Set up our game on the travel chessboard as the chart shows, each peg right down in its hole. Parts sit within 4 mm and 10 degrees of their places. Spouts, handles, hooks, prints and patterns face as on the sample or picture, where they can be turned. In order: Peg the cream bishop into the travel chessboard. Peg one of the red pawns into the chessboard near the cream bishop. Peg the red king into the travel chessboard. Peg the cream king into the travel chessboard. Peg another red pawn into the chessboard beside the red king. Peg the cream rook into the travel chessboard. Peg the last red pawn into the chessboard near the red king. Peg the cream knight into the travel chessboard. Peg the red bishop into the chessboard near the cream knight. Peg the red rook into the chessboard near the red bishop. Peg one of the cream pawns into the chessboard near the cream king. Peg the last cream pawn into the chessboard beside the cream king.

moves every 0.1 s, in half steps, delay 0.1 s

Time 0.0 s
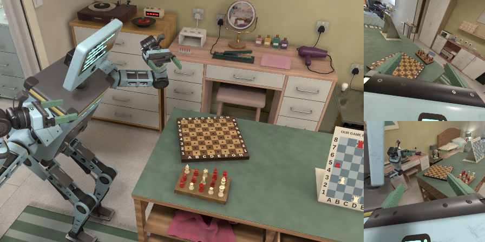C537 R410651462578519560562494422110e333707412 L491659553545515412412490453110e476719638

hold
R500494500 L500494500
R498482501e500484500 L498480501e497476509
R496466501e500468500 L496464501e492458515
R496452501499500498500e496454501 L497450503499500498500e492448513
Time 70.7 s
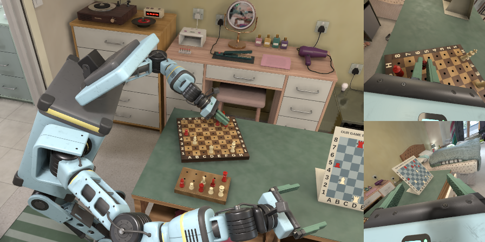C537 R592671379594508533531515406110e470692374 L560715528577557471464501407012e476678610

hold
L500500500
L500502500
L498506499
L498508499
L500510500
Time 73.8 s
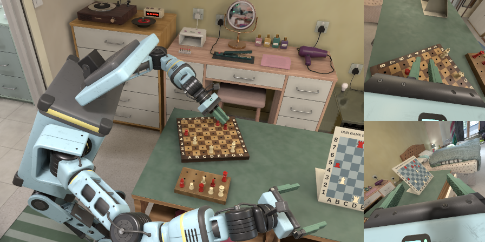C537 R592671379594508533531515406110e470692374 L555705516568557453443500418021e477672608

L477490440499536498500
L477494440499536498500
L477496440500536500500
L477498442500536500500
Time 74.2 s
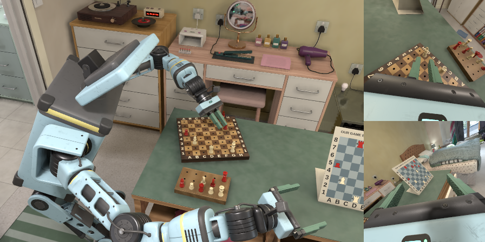C537 R592671379594508533531515406110e470692374 L549703503552557436422501437021e480670604

L477502442500536500500
L476504442500536500500
L475506441500538500497
L477506440500538500500
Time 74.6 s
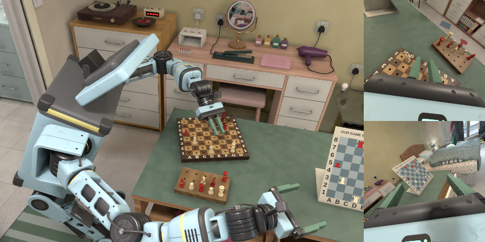C537 R592671379594508533531514406110e470692374 L543703488529557423406500465021e486676595

L477506442500536500500
L476506442499536498500e522520446
L475506441501536498500e521516440
L475506441502536499500
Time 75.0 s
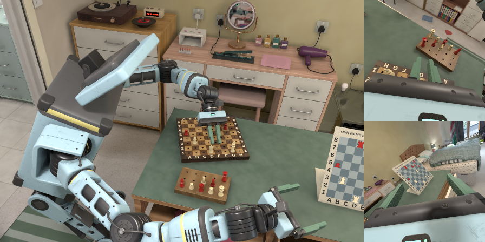C537 R592671379594508533531514406110e470692374 L538704477509557418401500489018e490680586

L475508441500536500500
L476508442500536500500
L476508442500536500500
L475510441499536498500
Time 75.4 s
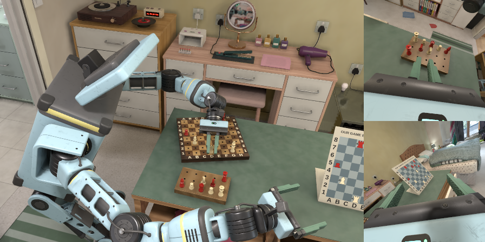C537 R592671379594508533531515406110e470692374 L532706462483558420402500521018e495685565

L477510440499536498500
L479512446502532499500
L478512452502530499500
L483512461500524500500
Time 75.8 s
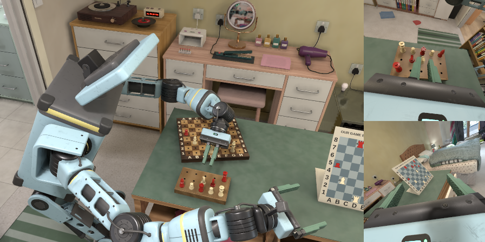C537 R592671379594508533531515406110e470692374 L527707451464558426410500544018e494685549

L487514468500518500500
L493516481500512500500
L495516491
L499512498
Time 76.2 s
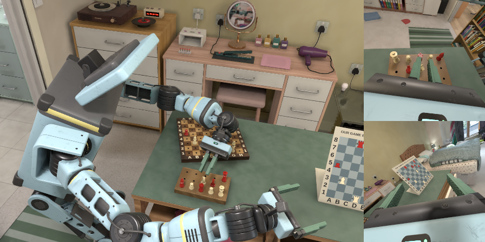C537 R592671378594508533531515406110e470692374 L524711444453557433418500557018e491685532

L502506501501500498500
hold
L499502498500500500500
hold
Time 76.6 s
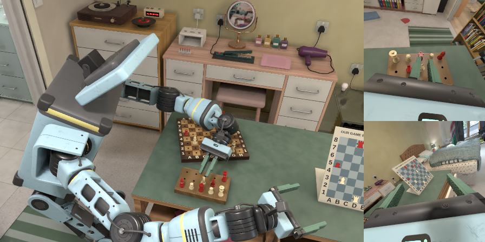C537 R592671379594508533531515406110e470692374 L524712444454558433418500557018e491685531

L500500500
hold
hold
L500492500500498500500
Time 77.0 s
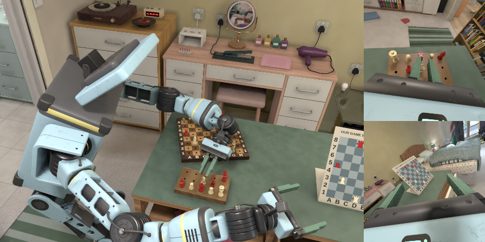C537 R592671379594508533531515406110e470692374 L524712444453558433418500557018e491685531

L500482500500494500500
L502480501502488499500
L502484501504482499500
L502490499504476499500
